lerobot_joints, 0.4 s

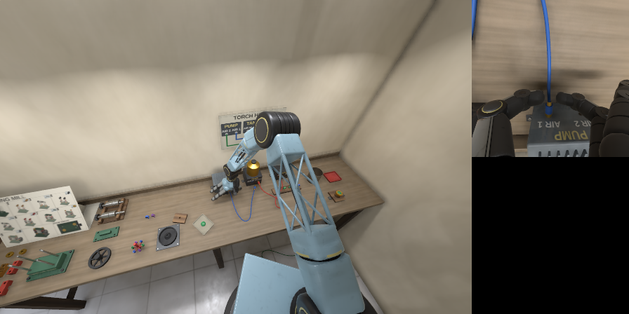R joints -27 60 14 98 -22 22 -66, 596 429 842, 0 9 -100, -50 86 7, 19, tips 0 -22 158, 30 123 158, 0 20 160, -30 124 157. Torso joints 660. Base. Head 15 45. Camera 19 225 1814, 68 19 -71, 27 -96 0
{"j1.pos": -26.6, "j2.pos": 59.6, "j3.pos": 13.9, "j4.pos": 98.1, "j5.pos": -21.7, "j6.pos": 21.6, "j7.pos": -66.2, "grip.pos": 12, "thumb_x.pos": 0.0, "thumb_y.pos": -22.0, "thumb_z.pos": 158.1, "index_x.pos": 30.3, "index_y.pos": 123.3, "index_z.pos": 158.3, "middle_x.pos": 0.0, "middle_y.pos": 19.8, "middle_z.pos": 160.1, "ring_x.pos": -30.3, "ring_y.pos": 124.3, "ring_z.pos": 157.4, "t1.pos": 660.1, "forward.pos": 0.0, "left.pos": 0.0, "turn_left.pos": 0.0, "pan.pos": 15.4, "tilt.pos": 44.9}

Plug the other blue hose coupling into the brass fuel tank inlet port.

{"j1.pos": -26.2, "j2.pos": 54.0, "j3.pos": 12.4, "j4.pos": 105.6, "j5.pos": -21.9, "j6.pos": 17.6, "j7.pos": -64.5, "grip.pos": 12, "thumb_x.pos": 0.0, "thumb_y.pos": -22.7, "thumb_z.pos": 157.7, "index_x.pos": 30.3, "index_y.pos": 124.5, "index_z.pos": 157.3, "middle_x.pos": 0.0, "middle_y.pos": 19.7, "middle_z.pos": 160.2, "ring_x.pos": -30.3, "ring_y.pos": 124.6, "ring_z.pos": 157.1, "t1.pos": 660.1, "forward.pos": 0.0, "left.pos": 0.0, "turn_left.pos": 0.0, "pan.pos": 15.3, "tilt.pos": 45.0}
